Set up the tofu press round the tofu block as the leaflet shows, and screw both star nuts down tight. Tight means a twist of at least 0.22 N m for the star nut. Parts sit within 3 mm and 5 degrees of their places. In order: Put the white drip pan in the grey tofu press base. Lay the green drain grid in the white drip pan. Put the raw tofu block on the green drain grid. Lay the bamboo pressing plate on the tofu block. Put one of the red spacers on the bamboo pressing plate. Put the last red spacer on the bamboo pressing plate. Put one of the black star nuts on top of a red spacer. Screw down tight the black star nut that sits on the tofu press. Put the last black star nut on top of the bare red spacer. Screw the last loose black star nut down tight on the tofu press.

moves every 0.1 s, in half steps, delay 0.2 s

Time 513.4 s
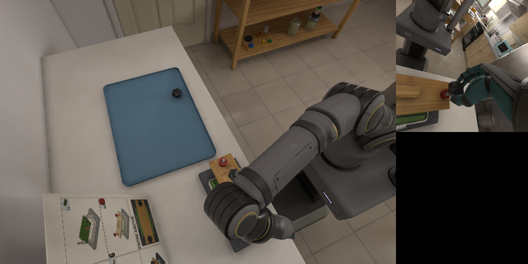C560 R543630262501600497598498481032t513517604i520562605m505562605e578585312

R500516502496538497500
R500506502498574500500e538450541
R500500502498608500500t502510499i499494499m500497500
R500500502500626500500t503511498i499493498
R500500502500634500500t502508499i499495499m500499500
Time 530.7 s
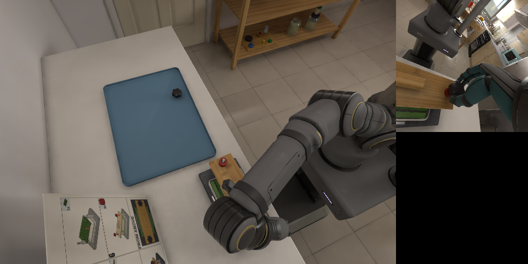C560 R542635262500600500600500495033t513516605i520561606m505562605e574590313

R497496504
Rt501511498i499494499m500493498
hold
Rt501512498i499493499m500492498
Rt501513497i499492498
Rm500491497
hold
R499498504500520500500
R499498504500556500500
R497496504500594500500
R497496504500622500500
R498496502498636500500
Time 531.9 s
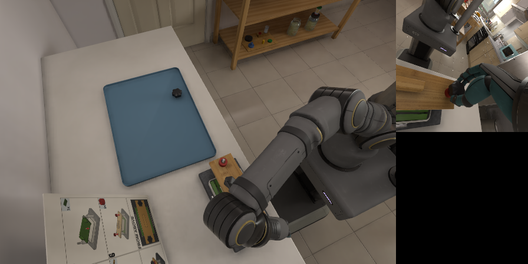C560 R543635262500600500597500477032t512516604i520561605m505561605e576585318

R497498504498642500500
R497498504498642500500
R497498504500642500500
R497498504500642500500
R497498504500642500500
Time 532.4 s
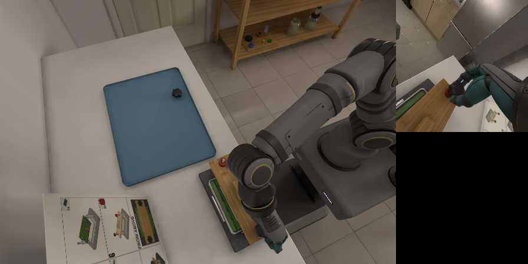C560 R543635262500600500520500402032t512516604i520561605m505561605e597568328

R497498504500636500500
R499498504500622502500
R499498504498610502500
R499496504498604502500e561500464
R500496502498602502500
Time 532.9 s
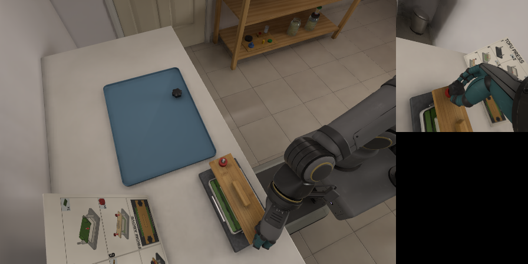C560 R542635262501600501436501423032t512517604i521561605m505561605e621561321

R498496502500606502500e562518411
R498496502500618502500
R498498502502630500500
R500500502502638500500
R500500502500640500500
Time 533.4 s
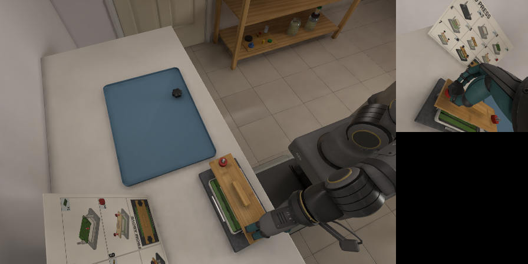C560 R542635262500600499400500506032t512516604i521561605m505561605e635567300

R500500502500640500500
R500500502500638500500
R500502502500628498500
R500500502500614498500t502511498i499494499m500495499e401556459
R498498502500576498500t501504500i500498500m500498500
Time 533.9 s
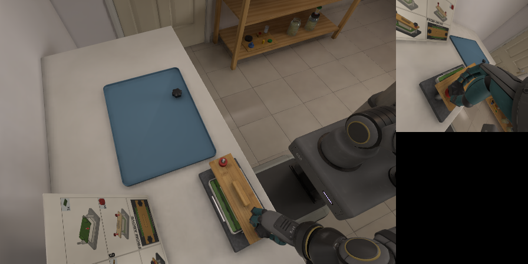C560 R542635262499600500457500590032t512516604i520561605m505560605e628588273

R498496502500532500500t500499500i500501500m500501500
R500498502500472500500t500499500i500502500m500501500
R500496502498424500500t501498500i500502500m500502500
R500496502498388500500t501498500i500503500m500502500e589432552
R497496504500370500500t500495500i500506500m500506500
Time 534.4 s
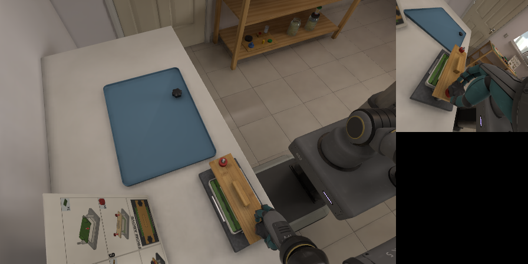C560 R542635262500600500477500597035t512514604i521562605m505562605e624589272

R497498504500362500500t500495500m500506500
R500500502500360500500t501497500i499504500e535402630
R500500502500360502500
R500500502500362502500m500501500
R500504500500374500500i500501500e442440650
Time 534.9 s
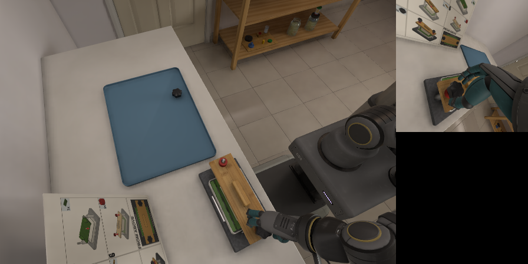C560 R542634262500600500406500534046t512509604i520568605m505569605e636570295

R500508500500388500500
R498508502500400500500
R498504502500404500500
R496502501500404500500
R496500501500398500500
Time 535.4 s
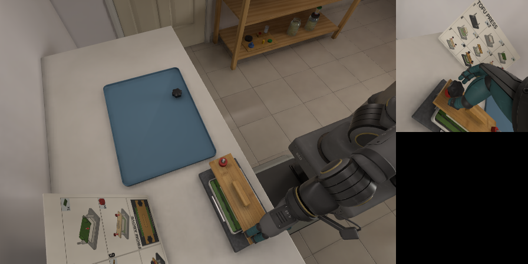C560 R543635262500600500415500447047t513509604i520569605m505569605e624561320

R496498501500384502500
R498498500500372502500
R498496500498362500500
R498498502498360500500
R497498504500360500500e361572517
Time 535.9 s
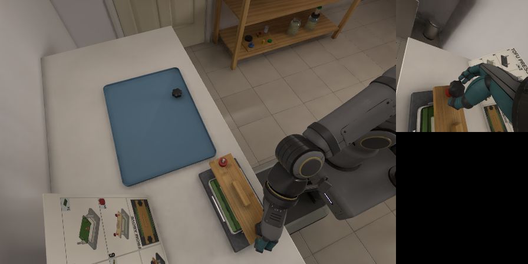C560 R543635262500600500495500400047t513509604i520569605m505569605e605565326

R497500504500360500500
R497500504500360500500
R497500504502364500500t500504500i500496500m500496500
R497500504502372500500t500510500i500490500m500490500
R499498504502392500500t500503500i500499500m500499500
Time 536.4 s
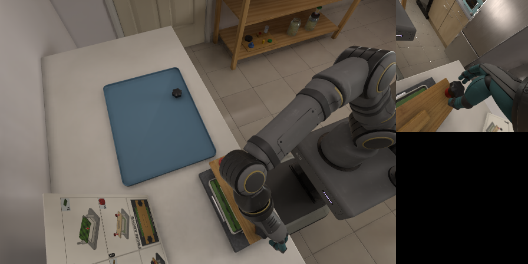C560 R542635262500600499580499440047t513509604i520569605m505569605e578582323

R500498502502432500500t500507499i500498499m500498499
Rt500510498i500497499m500496498
Rt501514497i499493499m500493498
R500498502
Rt500513498i499495500m500494499
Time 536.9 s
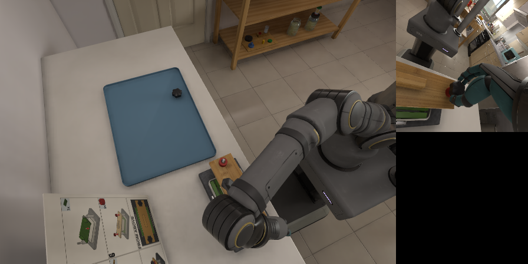C560 R542635262500600500600500495034t513517604i520563605m505563604e573590313

R500498502500512500500t500518496i499492499m500491498
R500498502500544500500t502529490i499486497m500486496
R500498502500582502500t503534486i499483495m499483494
R500498502500614502500t503536485i498482495m499482493
R500498500500632500500
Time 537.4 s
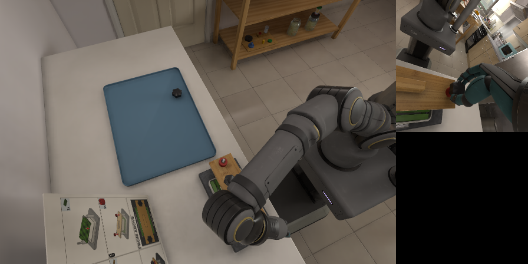C560 R542635262500600500594500465030t513519604i521561605m505562605e574587318

R500498500498638500500
R498498500498640500500t503534486m500482494
R498498500498640500500t503532487i498484496m500483495
R496498499500640500500t502530489i498486496m500485495
R496500501500640500500t502527491i499487497m499486496
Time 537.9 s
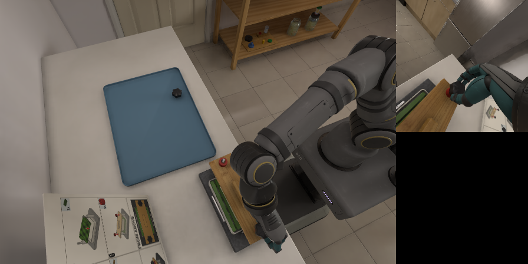C560 R543635262500600500515500401030t513518604i520561605m506562605e595569329

R496500501500636502500t502525492i499489497m499487496
R495500503500626502500t501523493i499490498m499488496
R495498503500614502500t501521494m500489497
R495496503498604502500e565500462
R496496501498600502500t501526492i498487497m500486496e563508440
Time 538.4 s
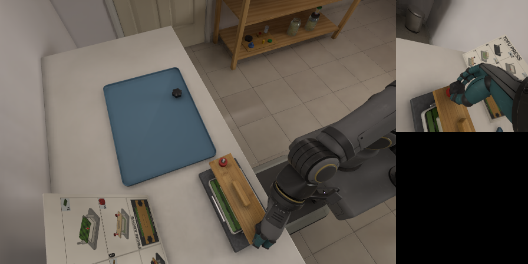C560 R543635262500600500432501427031t514519604i521562605m505562605e621561321

R496498501500600500500t501529489i497485496m499484494
R496498501502610500500
R495498503502624500500t501529490m499485495
R497500504502634500500
R497500506500638500500
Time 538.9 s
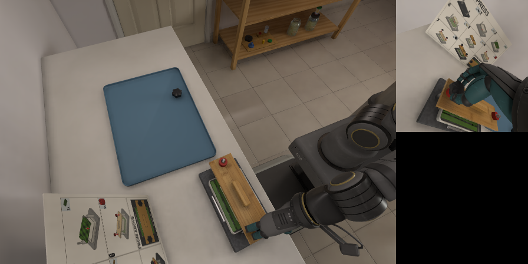C560 R543635262500600500400500500030t514518604i520561605m505562605e636567300

R497500506500640498500t500527491i499487497m500487496
R497500504500640498500t500525492i499489497m500489496
R499500504500634498500t499524493i499490498m500490497
R501500504500624498500t500522494i498492498m500491497e398562454
R501498504500590498500t500510498i499497499m500496499
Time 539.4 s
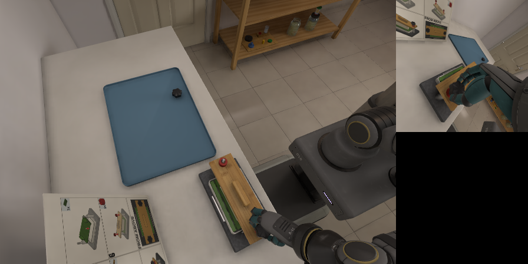C560 R542636262499600499451500587031t513517605i520560605m505561605e630589272

R502496502t501500500i500501500m500500501
R502496502500490498500t501500500m500501500
R502496500500440498500t502500500i501503500m500502500
R502494500500402498500t501499500i500503501m500503500
R502496500500380500500t500498500i500504500m500504500e592430556
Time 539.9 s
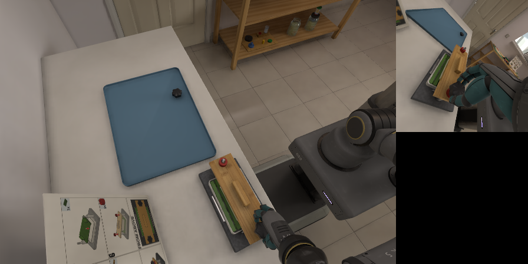C560 R542636262500600500468500595035t515514605i521562605m505562605e623592270

R502496500500370500500t498493499i500508500m500507500
R502498500502366500500i500506500
R502498500502366500500t498497500
R502498500500366500500
R500498500500372502500t500502500
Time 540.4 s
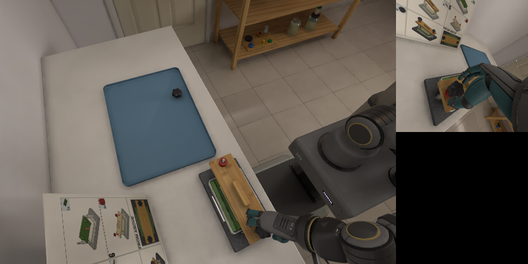C560 R542635262500600500403500525049t513508604i521569605m505569605e638575288

R498498500498380502500
R498502500500386500500t500501500
R498508502500392498500
R498508502502396498500
R496502501500390500500
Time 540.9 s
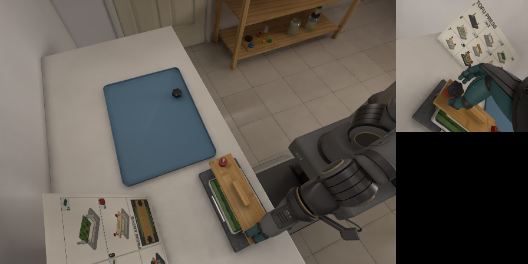C560 R543636262501600500420501440048t513509604i521569605m505570605e625561319

R496498501500380502500
R496496499498370502500e397520531
R498496500498366500500
R498498502498366500500
R497498504500366500500
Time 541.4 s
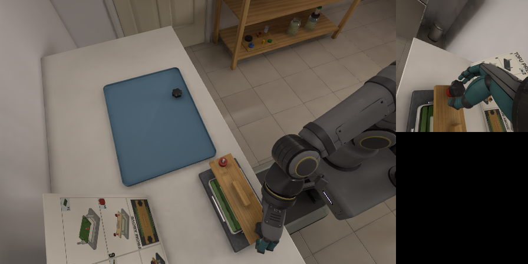C560 R543636262500600501491501400048t513509604i521569605m505570605e606564326

R497498504500366500500
R498498502500366500500t500501500i499499500m500499500
R498498502500374500500t500507500i499493500m500493500
R498498502500384500500t500511500i500489500m500488500
R500498502502418500500t500507500i500497500m500497500
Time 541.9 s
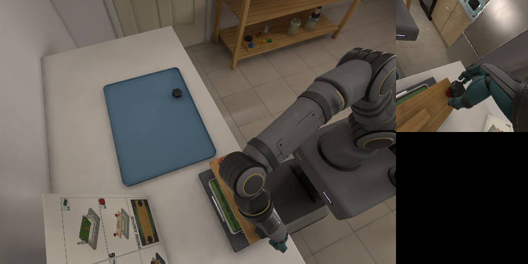C560 R542636262500600499585500448041t513512605i520566605m505566605e581580323

R500498502502456500500t501519496i499492499m500492498
R499496504t502530490i498486497m500487495
Rt503534486i498482495m500483493
Rt502533487
Rt502535485i498480494m499481493
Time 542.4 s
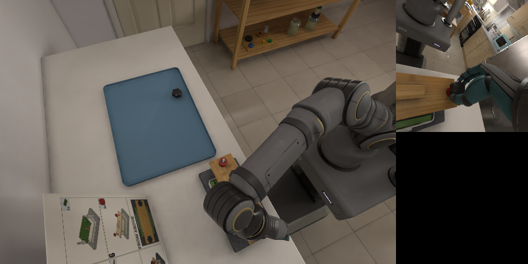C560 R542636262500600500596500474030t514519604i520561605m505562605e575586317

R500496500500526500500
R500496500500560500500
R500496500500596500500
R500496500500616500500
R500496500498628500500
R500498500498632500500
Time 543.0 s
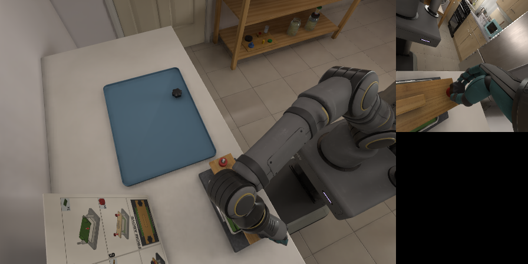C560 R542636262500600500579501439030t514519604i520561605m504562605e583578325

R498498500500632500500
R498498500500632500500
R496498501500632500500
R496498501500632502500
R496498501500620502500
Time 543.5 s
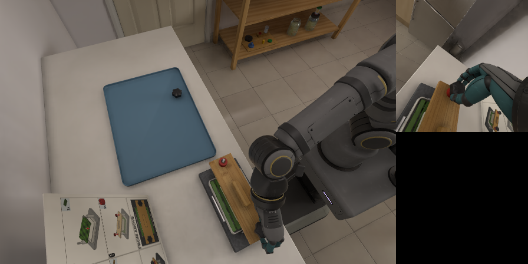C560 R543636262500600501491501400030t514518604i520560605m504561605e609563325

R497498504500606502500
R497498504500594500500
R497498504500588500500
R497500504500586500500t501535485i498481494
R497498504500576502500
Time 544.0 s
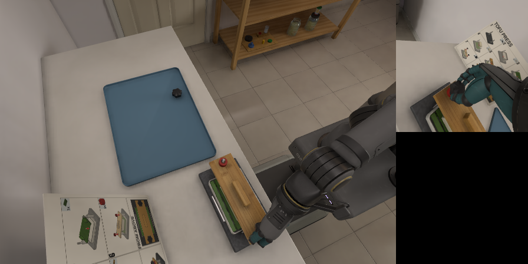C560 R543636262501600500415501447030t514519604i520561605m504562605e623561320

R495498503500550502500
hold
hold
hold
hold
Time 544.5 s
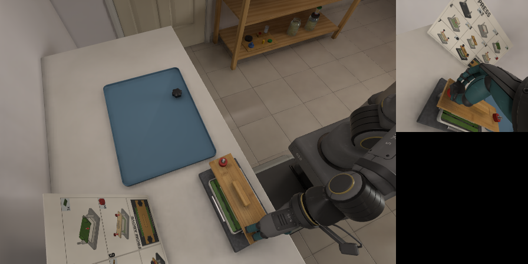C560 R543636262500600499402500480030t513519604i520560605m504562605e622562320

R497498506502514498500
R497498506502528498500
R497498506502538500500
R497498506502540500500
R497498506502540500500
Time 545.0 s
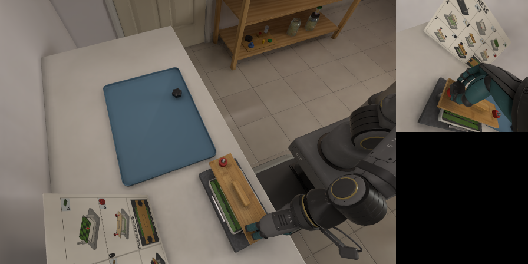C560 R543636262500600500400500493030t513519604i520561605m504562605e619562320

R497498506500540500500
R497498506500540500500
R497498506502540500500
R497498506502542498500
R497498506502542498500
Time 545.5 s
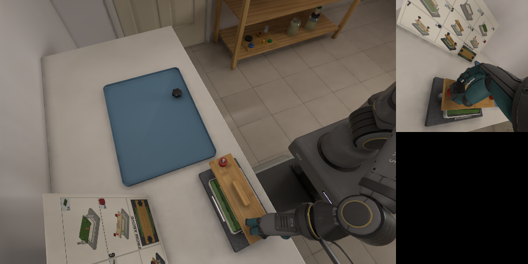C560 R543636262500600499402500520030t513519604i520560605m504562605e610563321

R497498506502542500500
R497498508502540500500
R497498508502540500500
R499498508500540498500
R499498506500542498500
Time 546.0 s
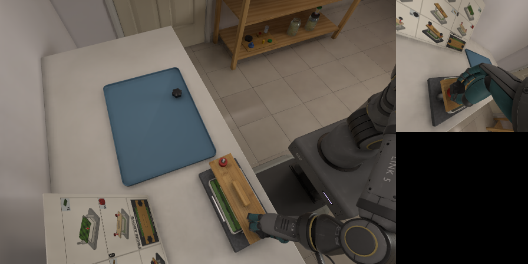C560 R542636261499600500414500552030t513519604i521560605m504562605e601567318

R499498506502542498500
R499498506502540498500e463522481
R499498508502540500500
R499498508502540500500
R501498508502542498500
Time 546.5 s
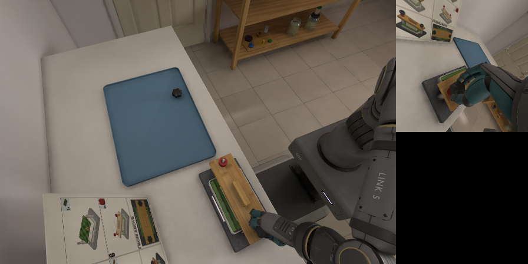C560 R542636261500600500432500573030t511519604i521560605m504562605e594571313

R501498508500542498500
R501498508500542498500
R501498508502542498500
R503498507502542498500t510536485i497484495m500481493
R503498507502542498500
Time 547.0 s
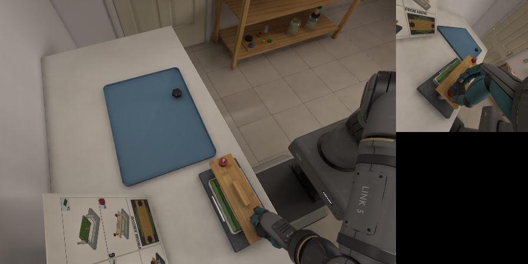C560 R542636262499600499457500590029t507518604i521558605m505562605e589575309

R503498507500542498500
R501498506500542498500t514536485e490520476
R501498506500542498500
R503498507500542498500t516536485i495484495e498516473
R503498507500540498500t518536485
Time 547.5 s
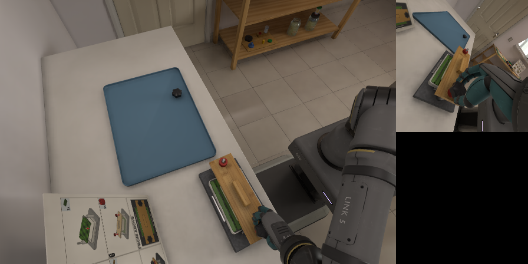C560 R542636262499600500489500599028t504519603i522558605m506562605e587579304

R503496505500530498500
Rt520536484i497482494
hold
Rt520537484
hold
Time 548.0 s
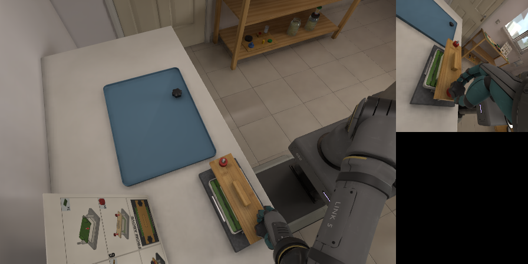C560 R543636262500600500507500600029t505519604i521559605m506561605e586581301

Rt515529490i497486496m498486495
Rt506510499i498495499m499495499e505498493
R495496503t500499500i500501500m500501500
Rt500499500
Rt501499500i500502500m501502500
Rt501499500i500503500m500502500
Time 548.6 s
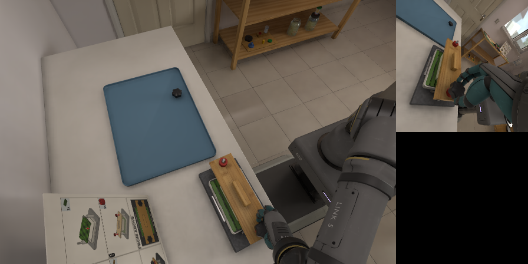C560 R542636262500600500507500600033t503516604i521561605m506563605e587581300

Rt503495500i500506500m500505500
Rt507489500i499510500m500510500
Rt509489500i499508500m499508500
Rt506495501m499504500
R500496502m499500500
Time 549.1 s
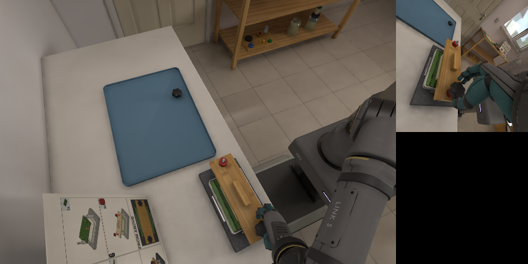C560 R542636262500600500508500600051t509507604i521570605m506571606e587581300

R499478508498498500500t501502501e512488502
R493460517494492501500t501500500i500502500m500501500e523476510
R483458542486472500500e539450543
R471468566476446498500
R464480581474422496500
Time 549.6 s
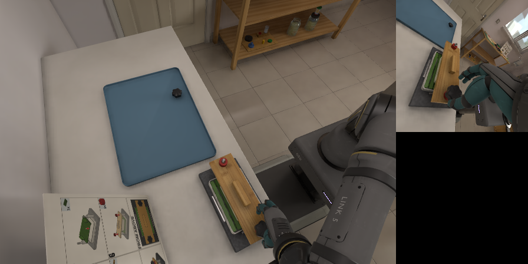C560 R540630266500600494498506600054t512506605i520573605m505573606e590577303

R462486583477408494500
R463490577483402493500
R463490573487400492500
R464492571491398492500
R464494569495396495500
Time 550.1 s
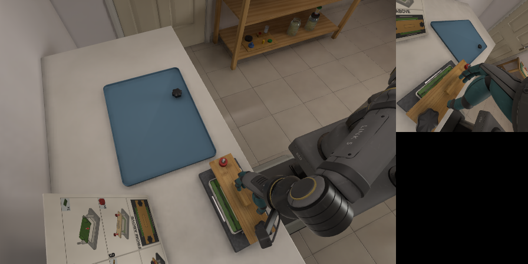C560 R533628281513598484441521578054t512506604i520573605m505573606e605565319

R462494569498396500500
R462496567500396502500
R462496569501398506500
R462498569500398510500
R460502570499398516500
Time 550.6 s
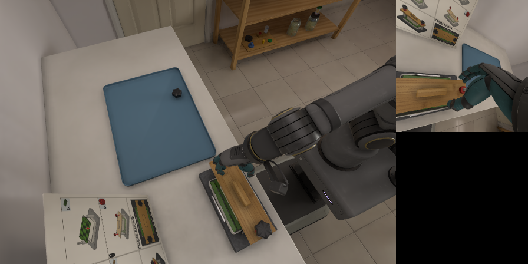C560 R526627297523597497404524512055t512506604i520573605m505573606e613562324

R457506572497398520500
R457512576492404521500
R457514576488412522500
R463512565486428520500
R471510550487448516500
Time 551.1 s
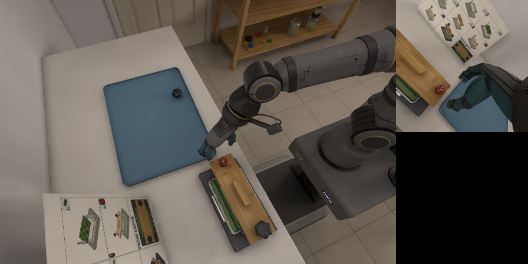C560 R515629315506600505422508437055t512506604i520573605m505573606e609563330

R485506530492470511500
hold
hold
hold
hold
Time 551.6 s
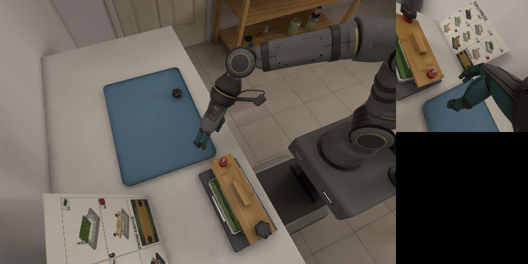C560 R513630320500600500435500424055t512506604i520573605m505573606e603566335

hold
hold
hold
R498502498
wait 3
B500499500
B500492500
B500479500
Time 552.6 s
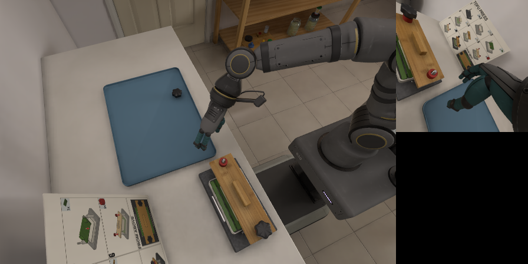C560 R513630319500600500435500424055t512506604i520573605m505573606e603566335

B500463501
R497500508 B500451501
B501443501
B501440500
B500443500
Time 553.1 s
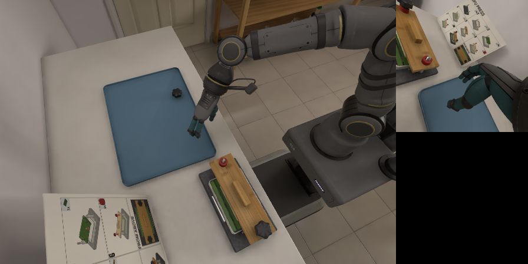C560 R506630335500600500435500424055t512506604i520573605m505573606e596566353

B500450501
B500461501
B501475500
hold
hold
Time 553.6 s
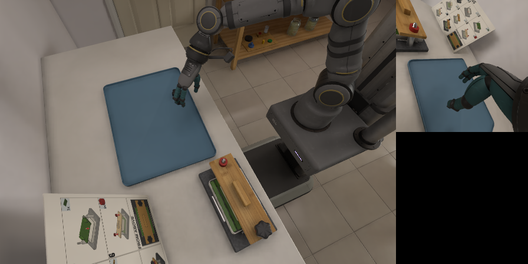C560 R495630359500600500435500424055t512506604i520573605m505573606e586566375

hold
hold
hold
hold
R493512519
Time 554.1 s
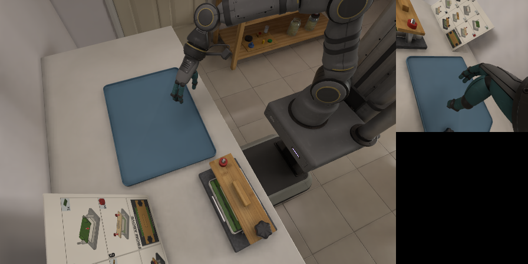C560 R495630359500600500435500424055t512506604i520573605m505573606e586566375

R483526540
R470544570
R462556591
R458562602
R458560602
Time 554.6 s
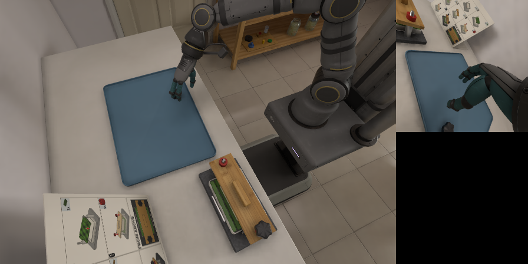C560 R492635367500600500435500424055t513506604i520573605m505573606e580569380

R465548585500498500500
R475534565
R486518536
hold
hold
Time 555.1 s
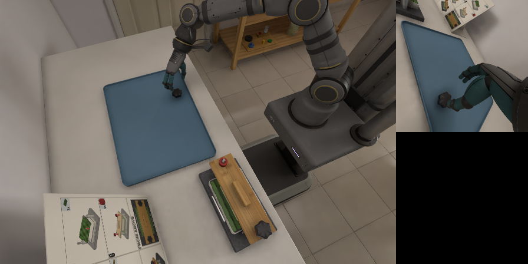C560 R484646387500600500436500423055t513506604i520573605m505573606e571578389

hold
hold
hold
R498522500
R498544500500498500500
R498564500
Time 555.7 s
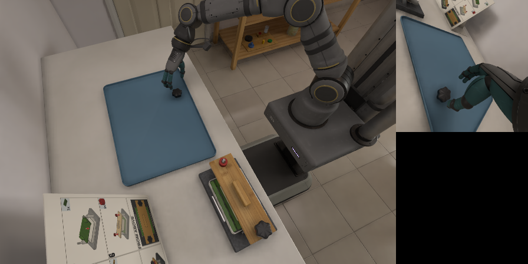C560 R484648387500600500436500423055t513506604i520573605m505573606e571578389

R500568500
R500556500
R500538500t500503500i500497500m500497500
R500520500t500509500i500492500m500491500
R500512500t500512500i500488500m500488500
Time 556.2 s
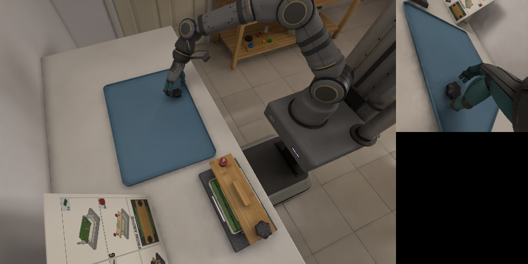C560 R484660387500600500436500423052t513507604i520571605m505571606e568582391

Rt500512500i500488500m500488500
Rt500505500i499495500m500494500
Rt500499500i499499500m500499500
Rt501505499i499498499m500498498
Rt501511498i500495499m500496498
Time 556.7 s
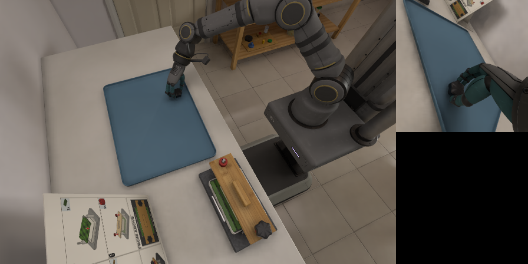C560 R484661387500600500436500423035t512514605i520562606m505561606e567583392

Rt501513498i500495499m500495498
Rt501513498i499493499m500494499
R500496500m500493499
R500480498500498500500t500512498
R503458492500496500500
